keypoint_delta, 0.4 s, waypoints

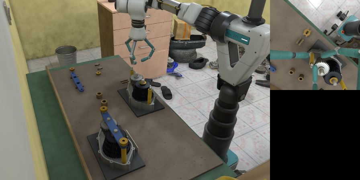R 19 567 1025, 0 100 -1, 62 0 -79, 36, tips 0 -25 168, 21 13 167, -21 12 167. Base. Camera 1563, 1 57 82, 100 -1 0

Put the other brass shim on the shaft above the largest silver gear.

R489563558505500510498500495t500500499i500500500m500500500 B500500500
